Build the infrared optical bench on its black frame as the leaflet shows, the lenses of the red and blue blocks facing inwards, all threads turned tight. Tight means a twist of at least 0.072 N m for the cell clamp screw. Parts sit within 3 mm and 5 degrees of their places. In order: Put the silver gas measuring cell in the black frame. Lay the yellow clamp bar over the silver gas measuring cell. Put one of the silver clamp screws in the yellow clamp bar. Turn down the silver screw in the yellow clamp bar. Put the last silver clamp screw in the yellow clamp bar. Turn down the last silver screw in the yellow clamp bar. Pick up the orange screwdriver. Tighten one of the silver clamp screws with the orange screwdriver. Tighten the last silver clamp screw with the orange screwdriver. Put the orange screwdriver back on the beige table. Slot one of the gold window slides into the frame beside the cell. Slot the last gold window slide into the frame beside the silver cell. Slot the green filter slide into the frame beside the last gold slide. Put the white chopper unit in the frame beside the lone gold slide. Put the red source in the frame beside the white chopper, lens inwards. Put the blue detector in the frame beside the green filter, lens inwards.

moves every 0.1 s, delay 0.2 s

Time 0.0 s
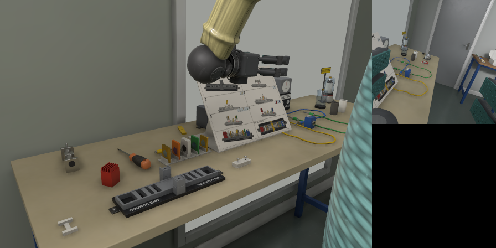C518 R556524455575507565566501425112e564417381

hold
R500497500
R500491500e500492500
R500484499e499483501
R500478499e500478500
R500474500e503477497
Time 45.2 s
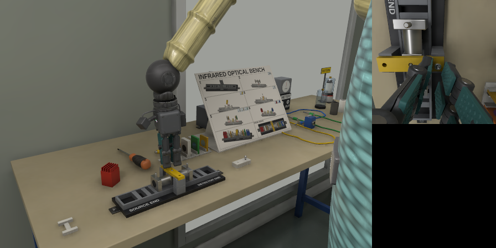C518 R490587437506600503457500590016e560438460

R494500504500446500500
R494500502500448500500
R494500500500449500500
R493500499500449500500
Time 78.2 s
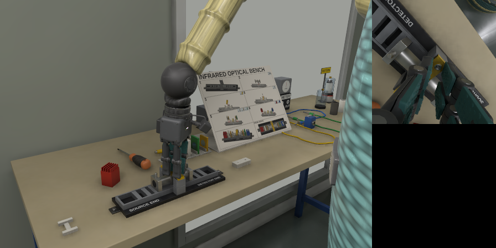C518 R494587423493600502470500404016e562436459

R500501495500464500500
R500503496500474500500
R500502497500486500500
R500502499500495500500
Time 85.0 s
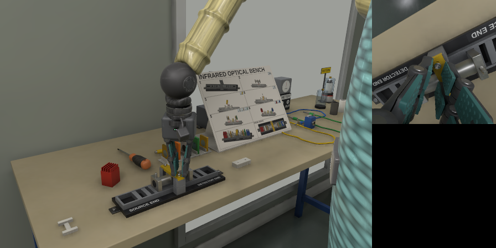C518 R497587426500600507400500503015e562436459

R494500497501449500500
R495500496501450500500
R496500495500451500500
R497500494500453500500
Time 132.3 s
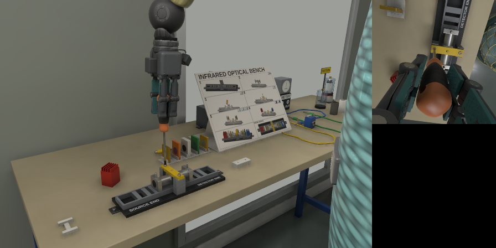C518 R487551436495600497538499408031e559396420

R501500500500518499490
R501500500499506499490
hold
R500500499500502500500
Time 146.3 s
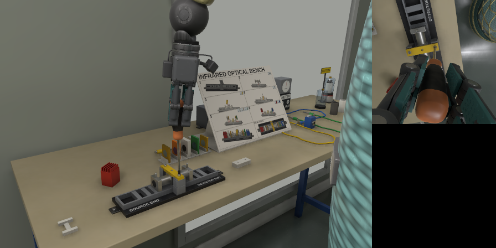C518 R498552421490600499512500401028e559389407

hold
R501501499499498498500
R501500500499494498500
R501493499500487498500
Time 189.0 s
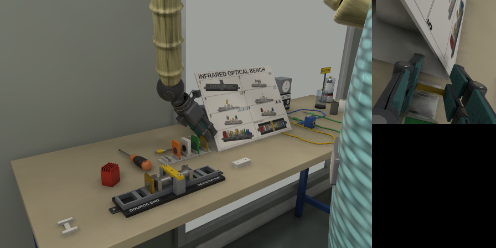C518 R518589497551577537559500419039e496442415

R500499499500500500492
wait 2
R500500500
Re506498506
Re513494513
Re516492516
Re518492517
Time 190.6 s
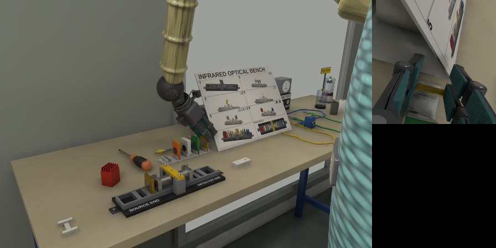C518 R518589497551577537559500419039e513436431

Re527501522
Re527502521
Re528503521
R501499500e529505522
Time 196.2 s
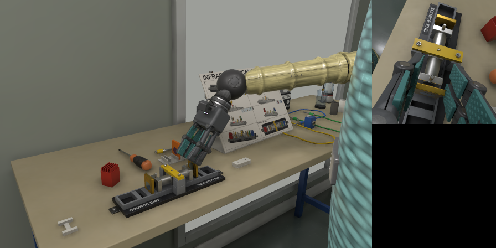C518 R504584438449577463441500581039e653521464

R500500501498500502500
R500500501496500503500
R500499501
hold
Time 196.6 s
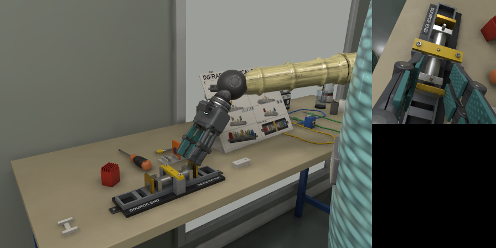C518 R504584438448577462441500581039e653523464

R499502499
R499505499
R500506499
R500506500
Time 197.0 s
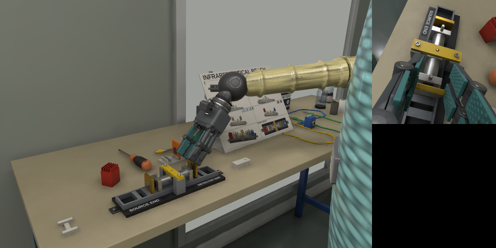C518 R504584438447575460441501581039e654524463

R500506500
R500506500
hold
hold
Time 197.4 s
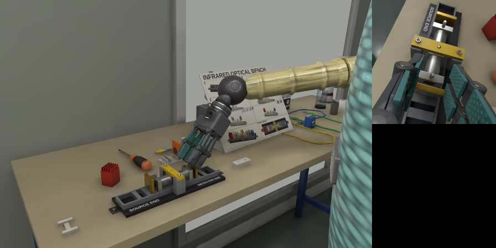C518 R504587439447575460441502581039e653523464

R500502500500500500515
hold
R499501499
hold
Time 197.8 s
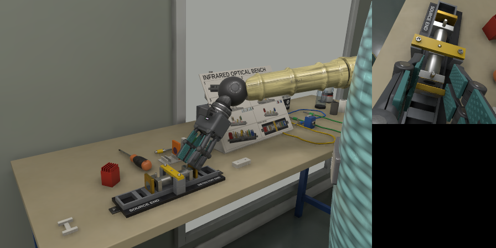C518 R504587439447575460441501581041e654524464

R500496499
R500483500
R500470504501500499500
R502472519505500494500
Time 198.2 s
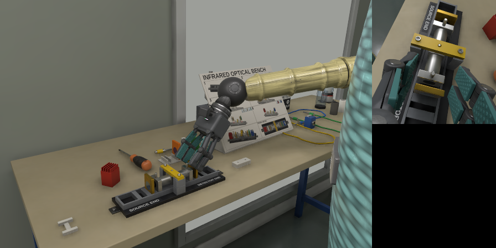C518 R504587439447575460441501581054e653524464

R505483535508500488500
R506493544510500485500
R506499546511500485500
R507500547512500485500
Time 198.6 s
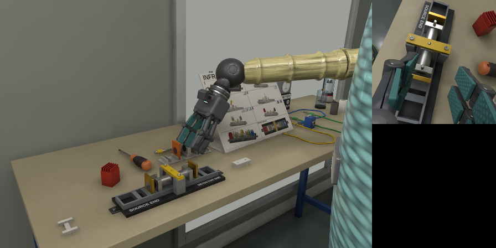C518 R505577447453581465441501581054e652519465

R507500547512500484500
R506501547512500484500
R506501548512500484500
R507502548512500484500
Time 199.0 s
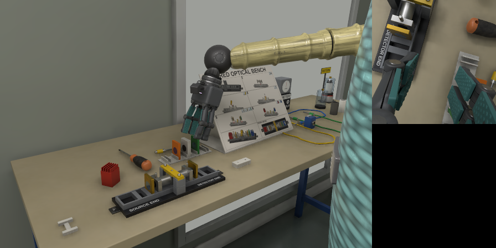C518 R508577467473594480441501581054e642503471

R507505545511500485500
R505514531508500489500
R503521516505500494500
R502516506
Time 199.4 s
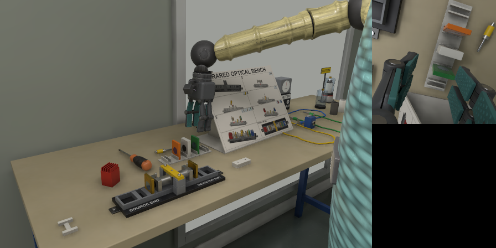C518 R511578488495600496441500581054e628486475

R500505501
hold
R501499499
R500501499
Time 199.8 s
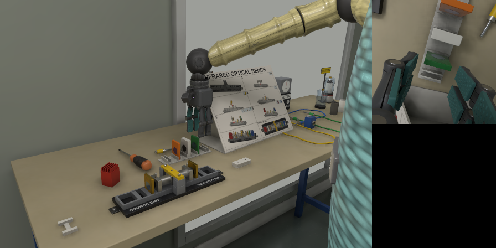C518 R511584492500600500441500581054e622482476

R498509499
R496517499500499500500
R497515500
R499507500
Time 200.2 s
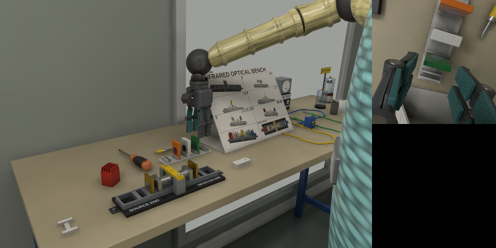C518 R511586492500600500441500581054e621482476

hold
hold
R500499499501500500478
hold
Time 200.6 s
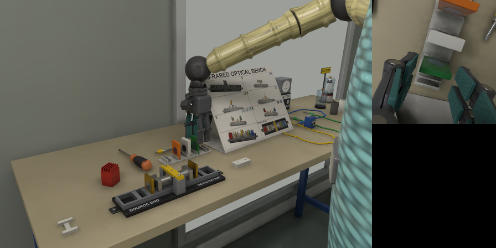C518 R510590492500600500441500581054e618481477

hold
hold
hold
hold
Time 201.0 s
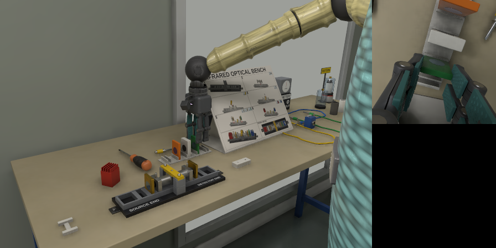C518 R510590492500600501441500581039e618481477

R499499499500500500492
R500497499
R500483498
R500468496
R500459487
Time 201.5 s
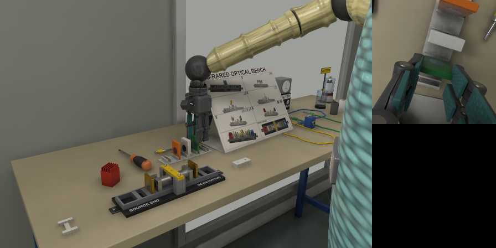C518 R510589492500600500441500581039e618481477

R500460476
R500470463
R500483452
R500494448
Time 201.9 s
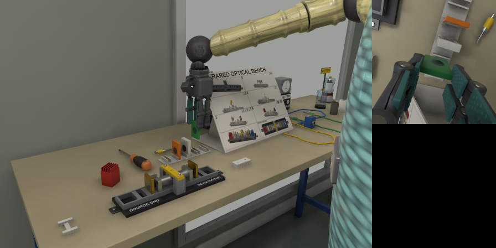C518 R511573485499600501441499581039e626482475

R501499447
R501501447
R501503448
R501515454
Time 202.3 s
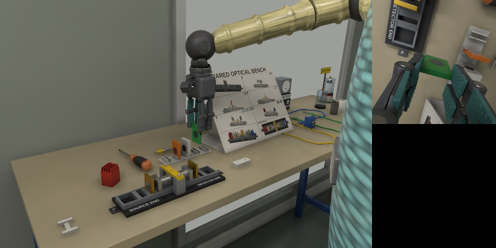C518 R511570463500600501441499581039e627482475

R500526462
R500531477
R500527491
R501517498
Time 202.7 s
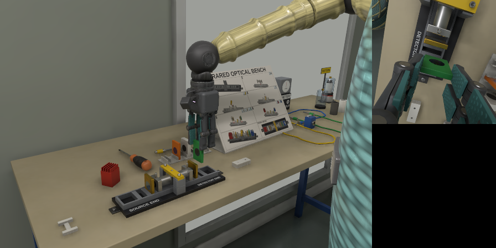C518 R512578445500600501441499580039e620477476

hold
R499499498
R499499498
hold
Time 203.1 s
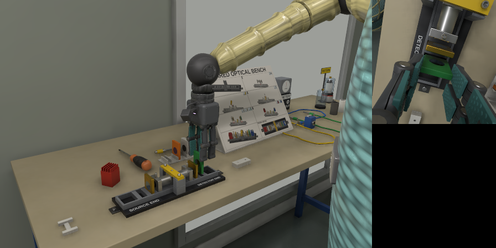C518 R512584444500600500441500581039e617477476

hold
R500500499
R500500498501500499500
hold
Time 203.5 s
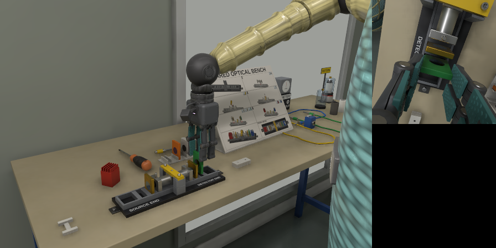C518 R512584444500600500441500581039e616476476

R500500498
R500502499
R500504499
R500506499
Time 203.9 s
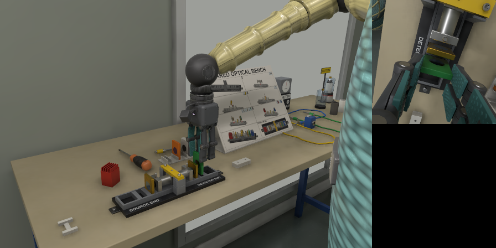C518 R512584443501600501441500581039e615475476

R499506499e499504501
R499506499
R500506500
hold
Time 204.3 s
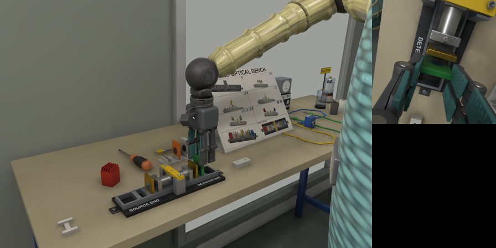C518 R512587443501600502441500581039e614476477

R500501499
hold
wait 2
R500499499500500500515
hold
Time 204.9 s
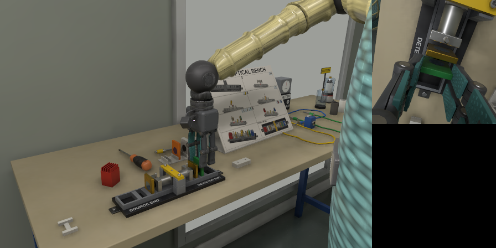C518 R512589443501600501441500581039e613477477

hold
hold
R499498500
R499486500
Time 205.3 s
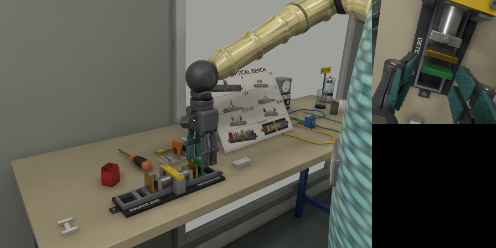C518 R512588443501600501441500581054e613477477

R498474503499500501500
R494473517497500504500
R490480533496500506500
R487489543494500507500
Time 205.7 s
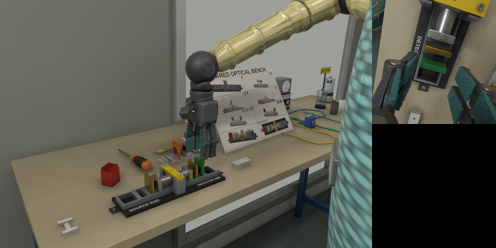C518 R511581445500600500441500580054e617477476

R485496545494499508500
R485497545494500509500
R486496544494500509500
R485498544494500509500
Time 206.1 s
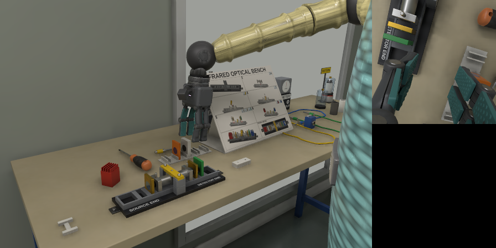C518 R505577463488599491440500580054e626484475

R486504541495500508500
R491512527497500505500
R497518511
R499513502501500501500
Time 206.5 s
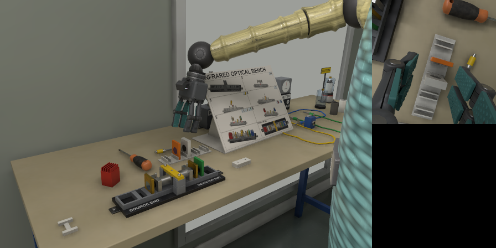C518 R499577482477596482440501580054e627486476

hold
hold
hold
R499500498
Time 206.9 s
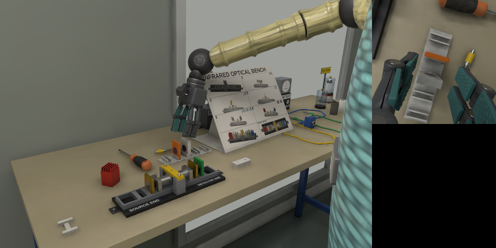C518 R499582484476595482440500580054e624486476

hold
R501504499
R501513499500501500500
R500515499
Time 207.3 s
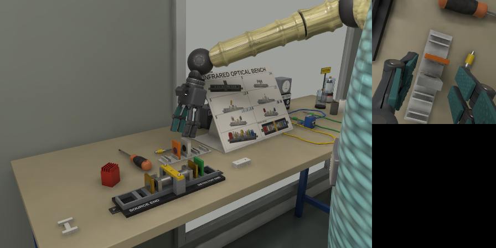C518 R498582483476595482440500580054e624486476

R499510499
R500503499
hold
hold
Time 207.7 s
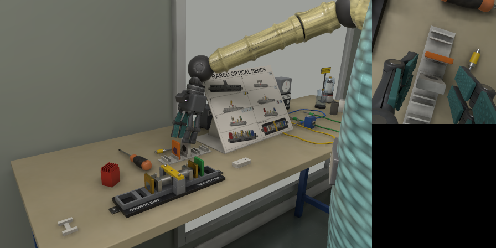C518 R498588483476595482441500581054e622486477

R499500499500500500478
hold
hold
hold
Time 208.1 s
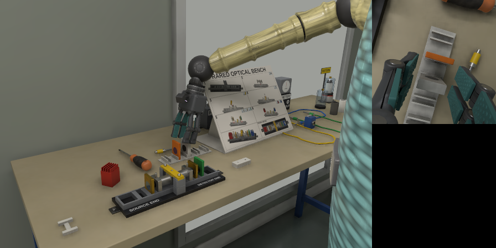C518 R498588483475595482441500581048e622486477

hold
R500499499500500500492
hold
hold
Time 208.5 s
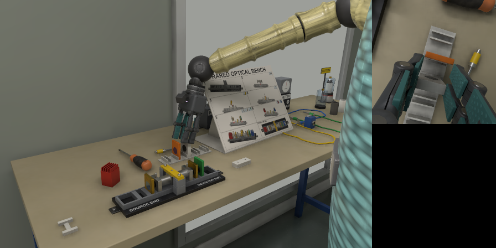C518 R498588483475595482441500581039e622486477

hold
hold
R499498499
hold
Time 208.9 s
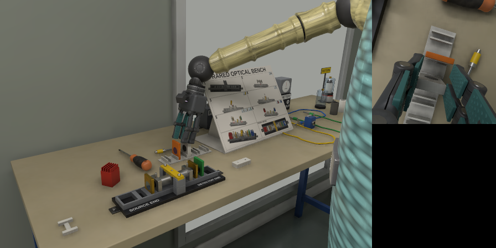C518 R499588483475595482441500581039e622486477

hold
hold
hold
hold
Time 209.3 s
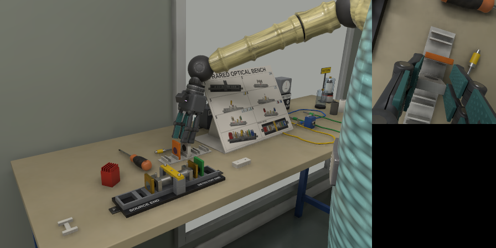C518 R498587483475595482441500581039e622486477

R500483499
R499467498
R498456493
R495454485
R489460473
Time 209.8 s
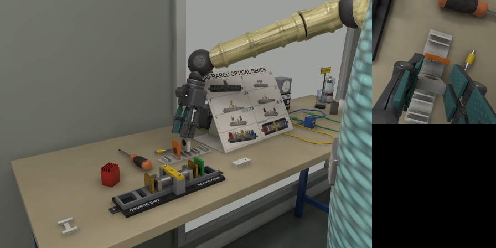C518 R498580483475595482441500581039e625486476

R484471462
R481484455
R480494452
R479498450
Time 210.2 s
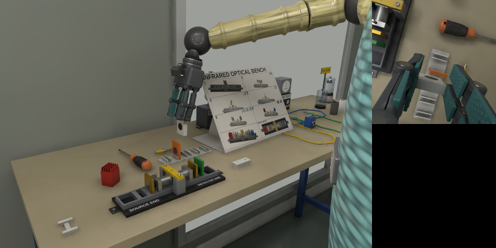C518 R494564473475595482441500581039e625482475

R479499450
R480500451
R481500453
R481500453
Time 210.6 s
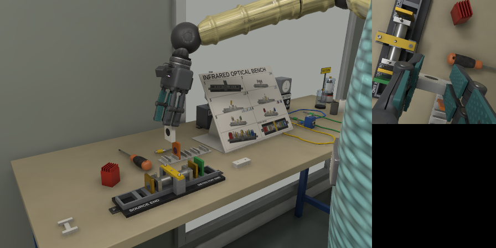C518 R486562451476595483441500581039e614472476

R480501451
R480506452
R481512454500499501500
R485526463
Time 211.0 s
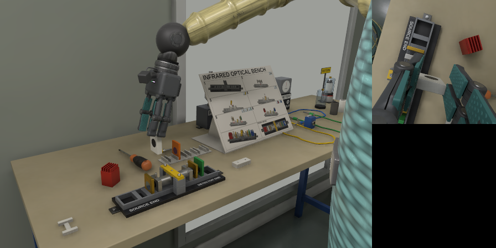C518 R478563430476595482441500581039e597461474

R490537474e461505499
R494537487
R498530496
R499516499
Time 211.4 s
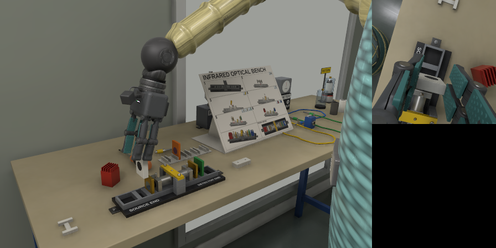C518 R472573414476595482440500580039e577457472

R500505499
hold
hold
hold
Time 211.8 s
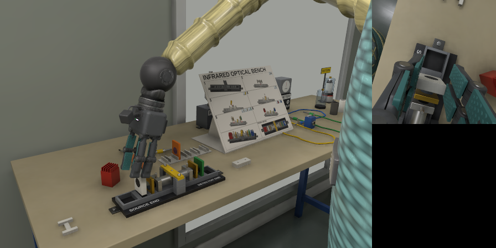C518 R471582413475595482440500580039e572460473

hold
R501500501
hold
hold
hold
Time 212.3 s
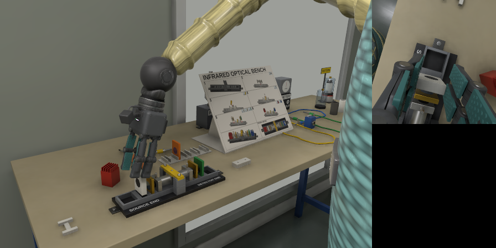C518 R471582413475595482440500580039e572460473

R499501500500501500500
R499502500500501499500
R500503500
R500504500
